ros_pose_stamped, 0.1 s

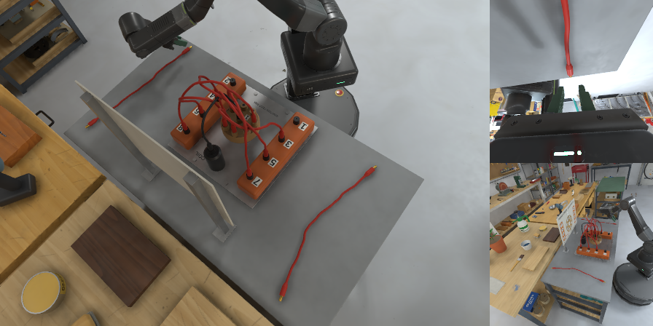R -32 -542 64, -37 54 -76, -83 -56 0, 28. Base. Camera 970 -370 981, -43 -2 -90, 17 98 -10
pose: {position: {x: -0.0320, y: -0.5419, z: 0.0638}, orientation: {x: -0.828, y: 0.439, z: 0.308, w: 0.164}}
gripper: {position: 0.0277}
base: {forward: 0.0000, left: 0.0000, turn_left: 0.000}

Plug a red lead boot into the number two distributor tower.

pose: {position: {x: -0.0324, y: -0.5399, z: 0.0551}, orientation: {x: -0.824, y: 0.436, z: 0.319, w: 0.172}}
